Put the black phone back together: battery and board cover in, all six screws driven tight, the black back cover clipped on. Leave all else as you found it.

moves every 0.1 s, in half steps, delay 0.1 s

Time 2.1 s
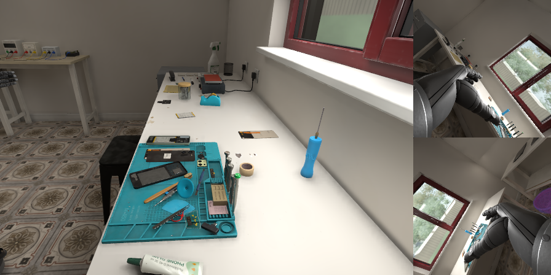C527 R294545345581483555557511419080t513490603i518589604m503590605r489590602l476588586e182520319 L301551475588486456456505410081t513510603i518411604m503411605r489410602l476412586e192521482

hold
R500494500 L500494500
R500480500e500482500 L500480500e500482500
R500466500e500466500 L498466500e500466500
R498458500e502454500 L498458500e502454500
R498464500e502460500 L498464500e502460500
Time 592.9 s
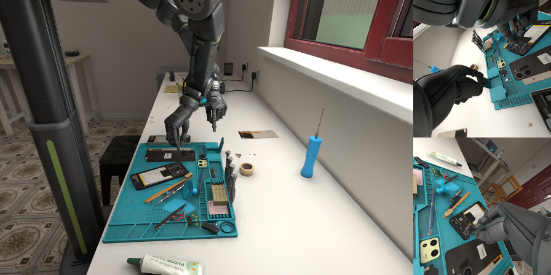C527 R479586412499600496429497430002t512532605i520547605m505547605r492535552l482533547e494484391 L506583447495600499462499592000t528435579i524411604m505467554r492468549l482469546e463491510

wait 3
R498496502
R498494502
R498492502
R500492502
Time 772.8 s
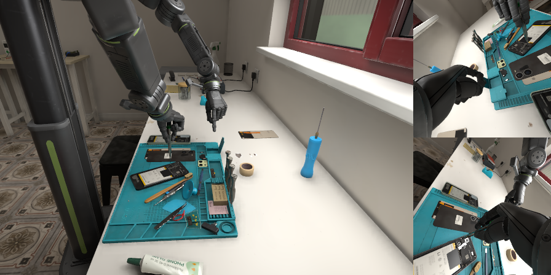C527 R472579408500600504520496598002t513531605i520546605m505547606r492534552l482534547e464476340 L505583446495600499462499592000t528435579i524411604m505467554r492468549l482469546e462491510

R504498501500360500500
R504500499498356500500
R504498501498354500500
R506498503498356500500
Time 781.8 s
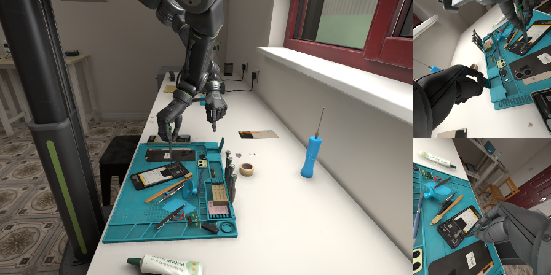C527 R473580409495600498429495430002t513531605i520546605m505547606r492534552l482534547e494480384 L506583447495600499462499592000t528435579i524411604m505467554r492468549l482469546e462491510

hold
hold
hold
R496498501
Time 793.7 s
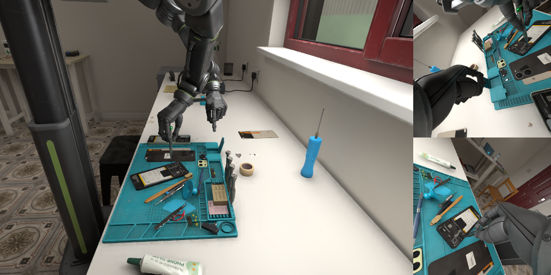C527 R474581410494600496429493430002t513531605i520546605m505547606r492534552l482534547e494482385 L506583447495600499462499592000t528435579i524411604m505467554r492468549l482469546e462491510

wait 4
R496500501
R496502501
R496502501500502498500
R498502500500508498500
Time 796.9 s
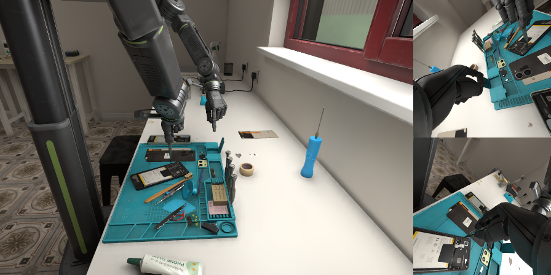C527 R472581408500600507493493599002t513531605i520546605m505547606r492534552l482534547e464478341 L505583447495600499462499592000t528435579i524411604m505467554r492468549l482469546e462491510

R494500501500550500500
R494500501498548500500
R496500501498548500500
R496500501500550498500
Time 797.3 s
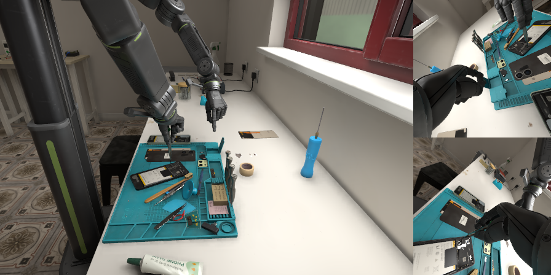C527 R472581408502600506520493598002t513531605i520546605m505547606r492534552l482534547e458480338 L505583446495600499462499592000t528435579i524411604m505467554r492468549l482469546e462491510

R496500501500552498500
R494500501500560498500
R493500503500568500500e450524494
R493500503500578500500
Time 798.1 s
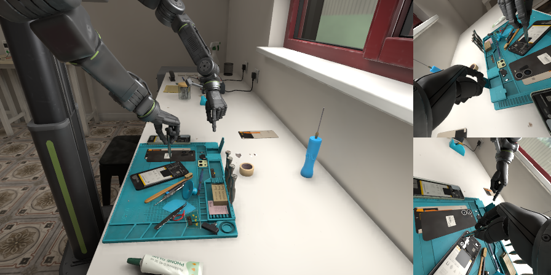C527 R471581408506600503582493557002t513531605i520546605m505547606r492534552l482534547e442489338 L505583447495600499462499592000t528435579i524411604m505467554r492468549l482469546e462491510

R495500505500580500500
R495500505500578500500e462552533
R495502505500576500500
R497502506498570500500
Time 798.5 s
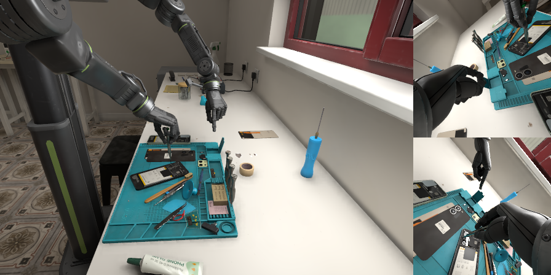C527 R471581408506600501598494517002t513531605i520546605m505547606r492534552l482534547e435496342 L505583447495600499462499592000t528435579i524411604m505467554r492468549l482469546e462491510

R497500506498564500500t501506498
R497500506498550500500
R497500504500538500500
hold
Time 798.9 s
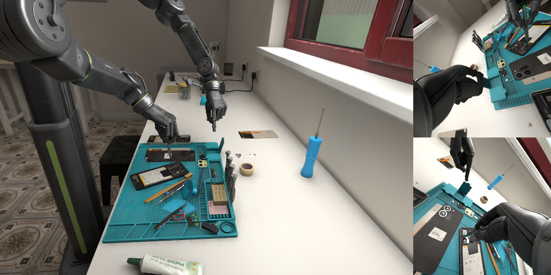C527 R471581409506600498599494486002t513532605i520546605m505547606r492534552l482534547e430503347 L505583447495600499462499592000t528435579i524411604m505467554r492468549l482469546e462491510

R498500502500512498500
hold
hold
hold
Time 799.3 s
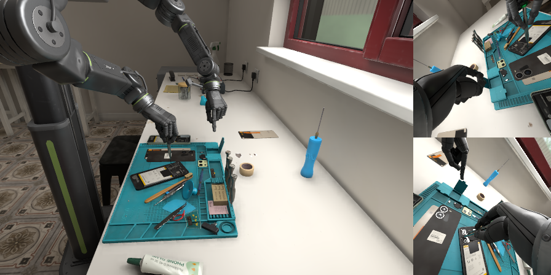C527 R471581409507600498598493481002t513532605i520546605m505547606r492534552l482534547e429504349 L505583446495600499462499592000t528435579i524411604m505467554r492468549l482469546e462491510

R498498502e489502502
R498494502e484502501
R498488502e482500501
R500484502500496500500e485496496
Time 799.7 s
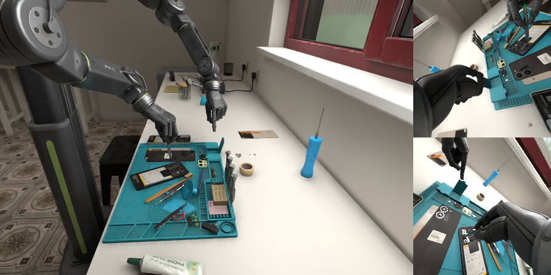C527 R471581409506600498598493481002t513532605i520546605m505547606r492534552l482534547e427504349 L505583446495600499462499592000t528435579i524411604m505467554r492468549l482469546e462491510

R498488500500482500500
R498492500500464500500
R496496497498448500500
R496498497500440500500
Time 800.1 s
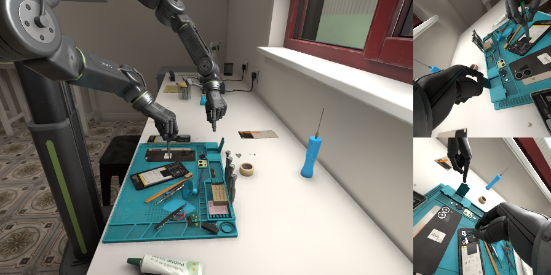C527 R471579409507600499600493497002t513532605i520546606m505547606r492534552l482534547e428501345 L505583447495600499462499592000t528435579i524411604m505467554r492468549l482469546e462491510

R496500497500432500500
R499500496500426500500
R499498496500418500500
R501498496500410500500
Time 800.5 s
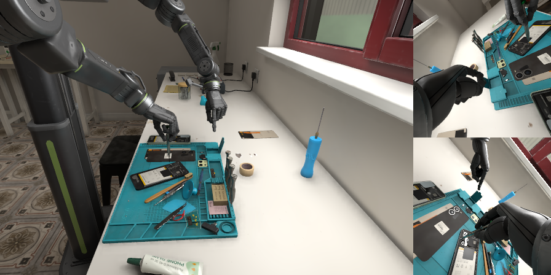C527 R471579408507600501593493536002t513532605i520546606m505547606r492534552l482534547e435493339 L505583446495600499462499592000t528435579i524411604m505467554r492468549l482469546e462491510

R501498496502400500500
R501500494502392500500
R503498494502390500500e582446491
R503498496500392500500
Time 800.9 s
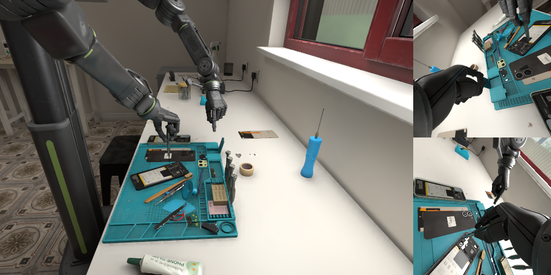C527 R471579408505600505559493580002t513532605i520546606m505547606r492534552l482534547e444484336 L505583446495600499462499592000t528435579i524411604m505467554r492468549l482469546e462491510

R505498497500396500500
R504498499500400500500
R507496497500400500500
R507496497500392500500e618464559
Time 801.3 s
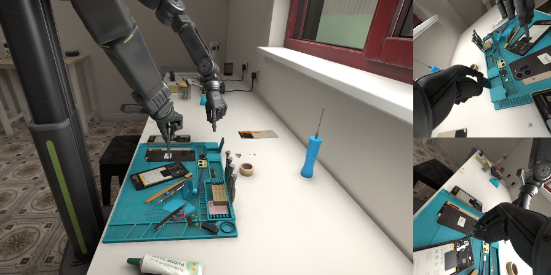C527 R471579409502600508506492599002t513532605i520546606m505547606r492534552l482534547e462478339 L506583447495600499462499592000t528435579i524411604m505467554r492468549l482469546e462491510

R509498495498378502500
R509500495496364501500t499505499i499497499
R511500496496356499500e591498589
R510498500496356499500e576510593
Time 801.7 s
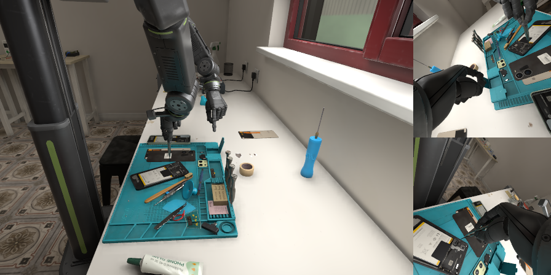C527 R472579408497600508440492580002t513532605i520546605m505547606r492534552l482534547e479475351 L506583446495600499462499592000t528435579i524411604m505467554r492468549l482469546e462491510

R508498503496360499500e561522591
R505500505496366499500e556522596
R503500507496372499500e546522592
R503498509498380498500e537522587
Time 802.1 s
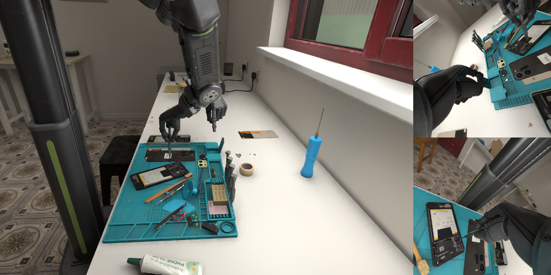C527 R473579408493600503402493517002t513532605i520546605m505547606r492534552l482534547e488478365 L506583446495600499462499592000t528435579i524411604m505467554r492468549l482469546e463491510

R502498511498390498500
R500498510498400498500
R498500510498408498500
R498500510498416500500
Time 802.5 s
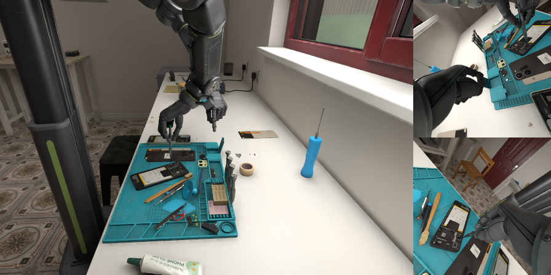C527 R473579409493600499408493461002t513532605i520546605m505547606r492534552l482534547e493480377 L506583447495600499462499592000t528435579i524411604m505467554r492468549l482469546e462491510

R497500508498424500500
R495498507498432500500
R495498505500438500500
R497498504500450500500
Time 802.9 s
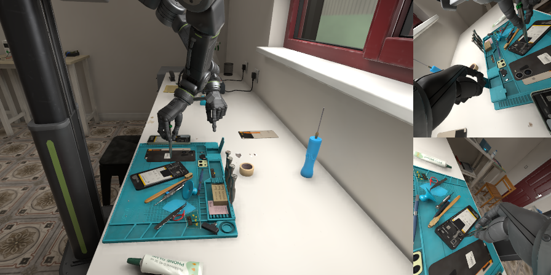C527 R473579410494600496431493428002t513532605i520546605m505547606r492534552l482534547e495480386 L506583447495600499462499592000t528435579i524411604m505467554r492468549l482469546e462491510

hold
hold
hold
R498500502500498498500
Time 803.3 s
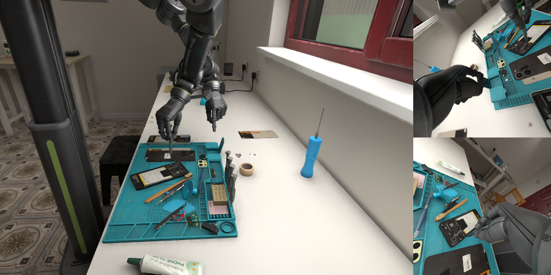C527 R473579410495600495441493419002t513532605i520546605m505547606r492534552l482534547e496480388 L506583447495600499462499592000t528435579i524411604m505467554r492468549l482469546e462491510

hold
hold
R496498501
hold
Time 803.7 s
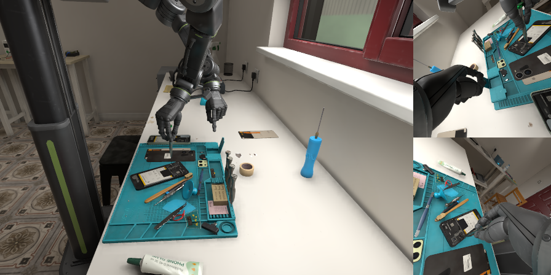C527 R473580410496600495442494419002t513532605i520546605m505547606r492534552l482534547e496480389 L506583447495600499462499592000t528435579i524411604m505467554r492468549l482469546e462491510

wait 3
R496502501
R495504503
R495506503
hold
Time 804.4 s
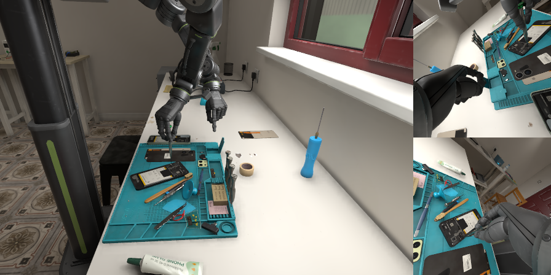C527 R473580410496600495442494419002t513532605i520546605m505547606r492534552l482534547e495481389 L506583447495600499462499592000t528435579i524411604m505467554r492468549l482469546e462491510

R498502502
hold
R498500500
hold
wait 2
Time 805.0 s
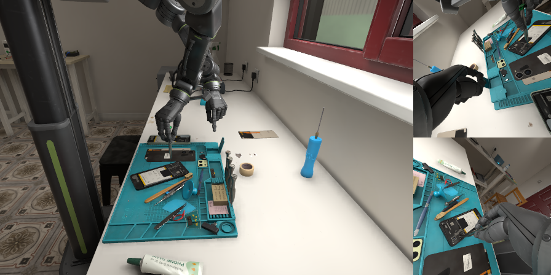C527 R473581410496600495442494419002t513532605i520546605m505547606r492534552l482534547e495481389 L506583447495600499462499592000t528435579i524411604m505467554r492468549l482469546e462491510

R498496502
R498494502
R498492502
R498494500
hold
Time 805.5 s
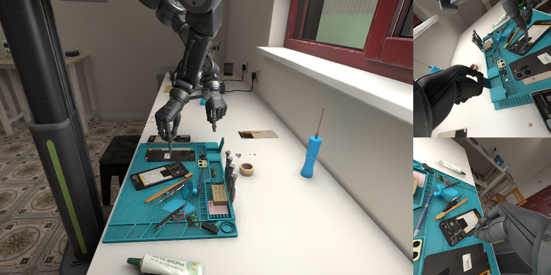C527 R473580410496600495442494419002t513532605i520546605m505547606r492534552l482534547e496481389 L506583447495600499462499592000t528435579i524411604m505467554r492468549l482469546e462491510

hold
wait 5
R498502502
R498506502
R498506502
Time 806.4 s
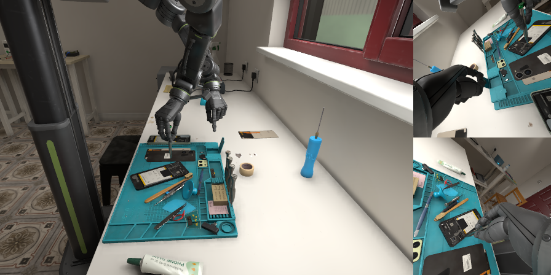C527 R473580410496600495442494419002t513532605i520546605m505547606r492534552l482534547e495481389 L506583447495600499462499592000t528435579i524411604m505467554r492468549l482469546e462491510

hold
hold
Rt501506498
hold
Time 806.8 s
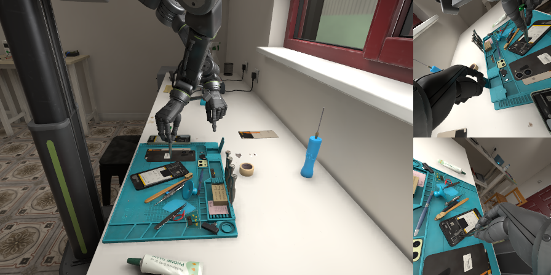C527 R473581410496600495442494419002t513532605i520546605m505547606r492534552l482534547e495481389 L506583447495600499462499592000t528435579i524411604m505467554r492468549l482469546e462491510

hold
hold
R500500500
hold
R498502500
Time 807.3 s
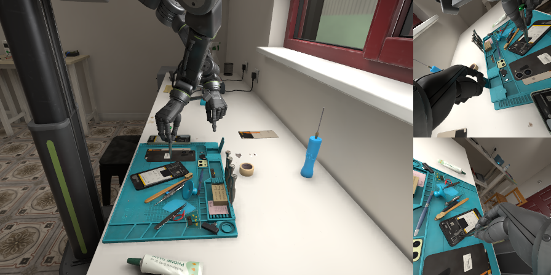C527 R473581410496600495442494419002t513532605i520546606m505547606r492534552l482534547e495481389 L506583447495600499462499592000t528435579i524411604m505467554r492468549l482469546e462491510

R498502502500502500500
R498502502500508500500
R500502500500516500500
R500502498500530500500
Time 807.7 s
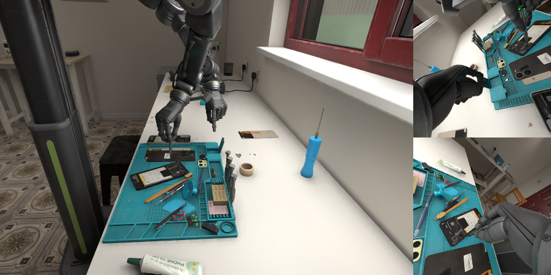C527 R473581410495600495440494420002t513532605i520546605m505547606r492534552l482534547e495481388 L505583447495600499462499592000t528435579i524411604m505467554r492468549l482469546e462491510

R500502498500544500500
R500502498500562500500
R501502496500574500500
R501502494500586500500
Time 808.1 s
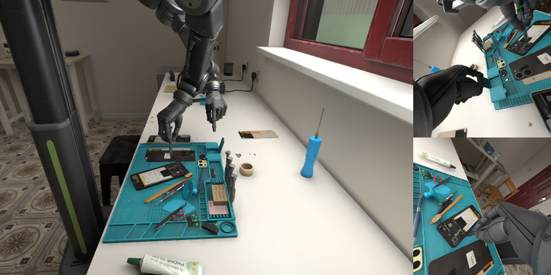C527 R473581410494600496422493437002t513532605i520546605m505547606r492534552l482534547e493482382 L505583447495600499462499592000t528435579i524411604m505467554r492468549l482469546e462491510

R501502494500594500500e478498434
R501502494500598500500
R501502494500600500500
R501502496500598500500
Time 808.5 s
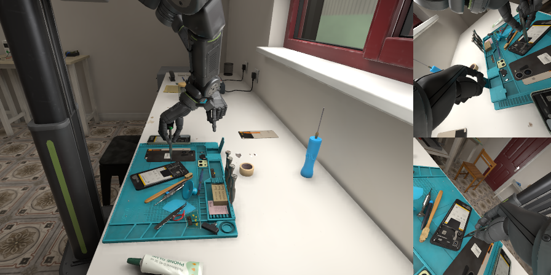C527 R474581409493600500402493483002t513532605i520546605m505547606r492534552l482534547e490481371 L506583447495600499462499592000t528435579i524411604m505467554r492468549l482469546e462491510

R499502494500596500500
R499502494500594500500
R497502493500592500500
R497502495500588498500
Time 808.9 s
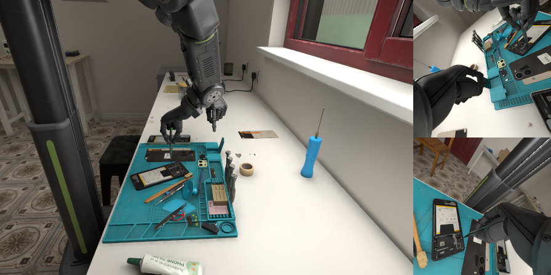C527 R474581409494600503406493535002t513532605i520546605m505547606r492534552l482534547e483480360 L505583446495600499462499592000t528435579i524411604m505467554r492468549l482469546e462491510

R497500495500586498500
R497500495500582498500
R497500495500580500500
R495502495500576500500
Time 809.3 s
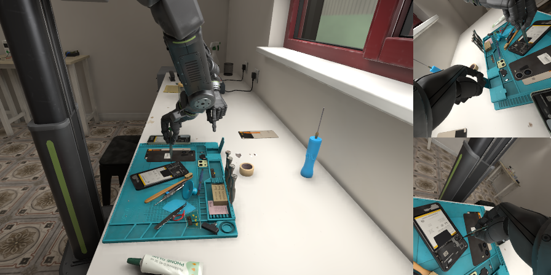C527 R474581408496600505432493573002t513532605i520546605m505547606r492534552l482534547e476479351 L505583446495600499462499592000t528435579i524411604m505467554r492468549l482469546e462491510

R494502497500574500500
R494500497500570498500
R494500499500564498500
R496500497500560500500
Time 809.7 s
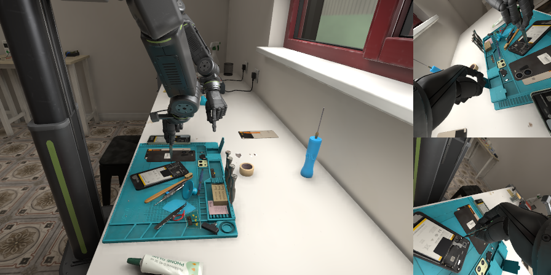C527 R473581408498600506466493594002t513532605i520546605m505547606r492534552l482534547e469478345 L505583447495600499462499592000t528435579i524411604m505467554r492468549l482469546e462491510

R494502499500556500500
R494500499500554500500
R494502499500552498500
R494500501500550498500
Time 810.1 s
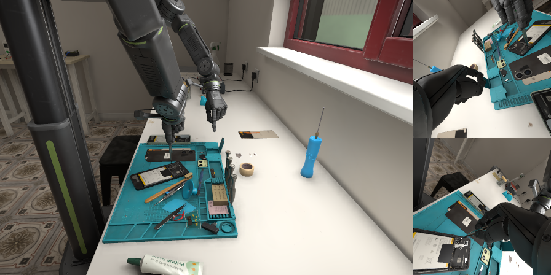C527 R473581408500600507496493600002t513532605i520546605m505547606r492534552l482534547e463479341 L505583447495600499462499592000t528435579i524411604m505467554r492468549l482469546e462491510

R494502501500550500500
R496500499500550500500
R496502499500552500500
R494500499498556500500
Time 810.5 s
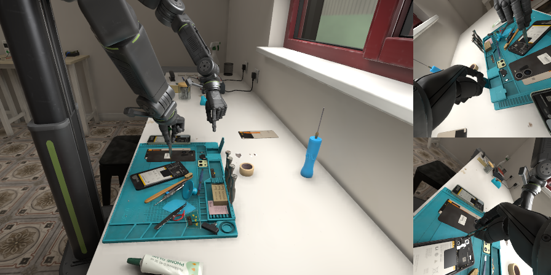C527 R472581408502600507523493597002t513532605i520546605m505547606r492534552l482534547e455481338 L505583447495600499462499592000t528435579i524411604m505467554r492468549l482469546e462491510

R494502499498562500500
R494500501500572500500
R493502503500580498500
R493500503500584498500
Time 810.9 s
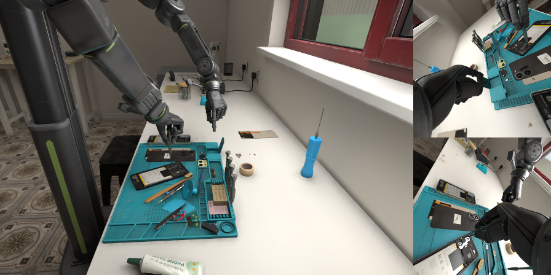C527 R472581408504600505555494583002t513532605i520546605m505547606r492534552l482534547e446485337 L505583447495600499462499592000t528435579i524411604m505467554r492468549l482469546e462491510

R493500503498584498500e451540513
R493502503498584500500
R493502503498582500500
R495502503500580500500
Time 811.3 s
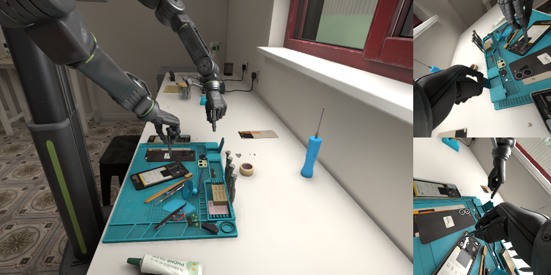C527 R472581408506600503586494551002t513532605i520546605m505547606r492534552l482534547e438491339 L505583447495600499462499592000t528435579i524411604m505467554r492468549l482469546e462491510

R493500503500578498500
R495500503498572500500e460550534
R493502503498564500500
R495502503498550500500
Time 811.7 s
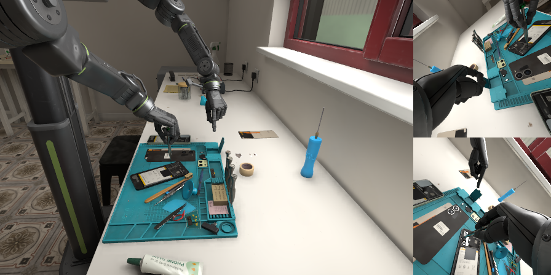C527 R471581409506600500599493511002t513532605i520546605m505547606r492534552l482534547e432499344 L505583446495600499462499592000t528435579i524411604m505467554r492468549l482469546e462491510

R496502501498538500500
hold
R498500500500512500500
hold
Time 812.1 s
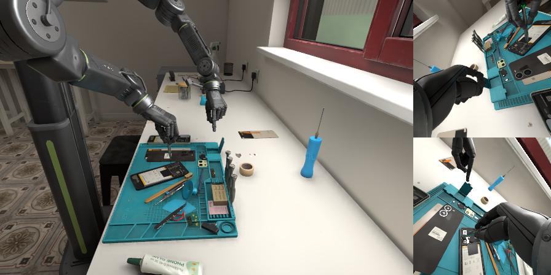C527 R471581409506600499599494492002t513532605i520546605m505547606r492534552l482534547e429502347 L505583447495600499462499592000t528435579i524411604m505467554r492468549l482469546e462491510

hold
hold
R498498502
R498494502
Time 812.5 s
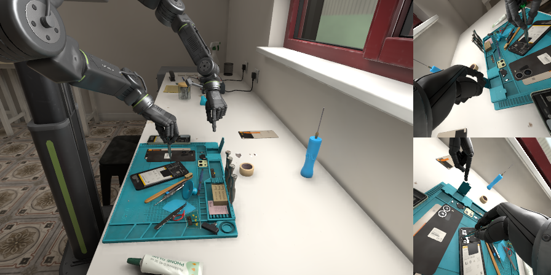C527 R471581409506600499599494490002t513532605i520546605m505547606r492534552l482534547e429502347 L505583446495600499462499592000t528435579i524411604m505467554r492468549l482469546e462491510

R498488502
R498484502498498500500
R496486499498482500500
R496492499500466500500
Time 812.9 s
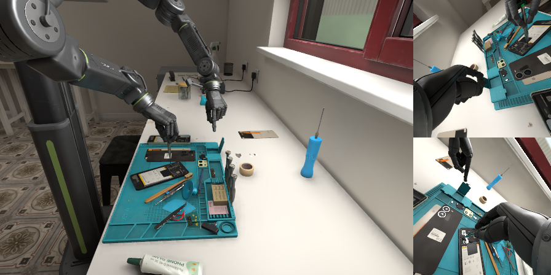C527 R471580409506600498599494491002t513532605i520546605m505547606r492534552l482534547e429501346 L505583446495600499462499592000t528435579i524411604m505467554r492468549l482469546e462491510

R496496497500450500500
R498498498500440500500
R498498498500434500500e546452467
R500500498500428500500
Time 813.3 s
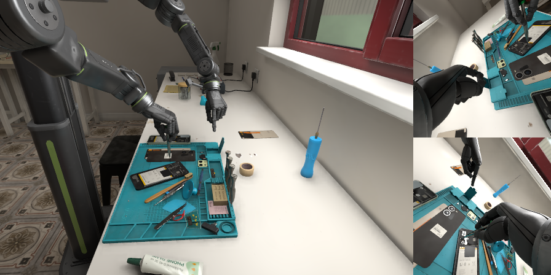C527 R471579408507600500598494518002t513532605i520546605m505547606r492534552l482534547e434495341 L505583446495600499462499592000t528435579i524411604m505467554r492468549l482469546e462491510

R500500498500420500500
R501500496500410500500
R501498496500402502500
R501498496500394502500
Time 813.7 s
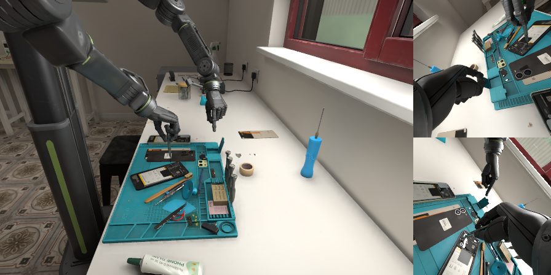C527 R471579408506600502581494559002t513532605i520546606m505547606r492534552l482534547e442487337 L505583447495600499462499592000t528435579i524411604m505467554r492468549l482469546e462491510

R502498498500396502500
R502498500500400500500
R504498501500404500500
R504496501500406500500
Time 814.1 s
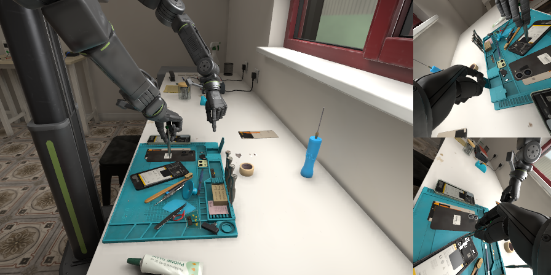C527 R471580408503600504536495593002t513532605i520546606m505547606r492534552l482534547e455481337 L505583446495600499462499592000t528435579i524411604m505467554r492468549l482469546e462491510

R506496499500406500500
R507498497500402500500t500505499e620458563
R507498495498386500500
R505498495496372497500e598480582
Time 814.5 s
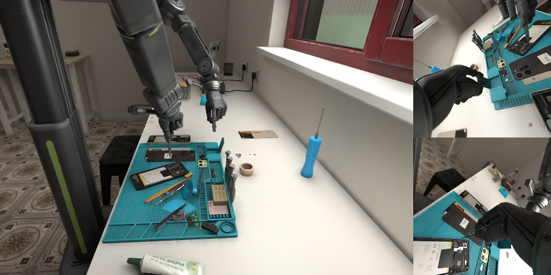C527 R472579409501600507484493598002t513532605i520546605m505547606r492534552l482534547e473474346 L506583447495600499462499592000t528435579i524411604m505467554r492468549l482469546e462491510

R505498497496360497500e577500579
R505500497494358497500e552520571
R504502499494360497500
R504502501494366497500e540528577
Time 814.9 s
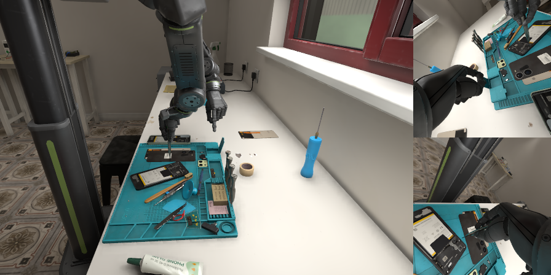C527 R472579409498600507421494561002t513532605i520546606m505547606r492534552l482534547e484475357 L506583447495600499462499592000t528435579i524411604m505467554r492468549l482469546e462491510

R503500505496374497500
R503498507498382498500
R501498506498390498500e529520573
R501500506500398498500
